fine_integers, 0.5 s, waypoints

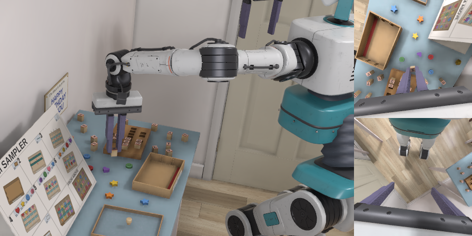R 372 20 294, 0 0 -100, 0 100 0, 128. L 259 632 48, 0 0 -100, 27 96 0, 16. Base. Camera -838 1317 817, 69 -57 -45, -58 -80 12
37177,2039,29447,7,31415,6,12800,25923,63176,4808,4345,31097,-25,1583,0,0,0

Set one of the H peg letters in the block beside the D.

37173,2029,29446,6,31414,11,12800,31156,55578,7359,10431,29598,18,0,-7,-6,1
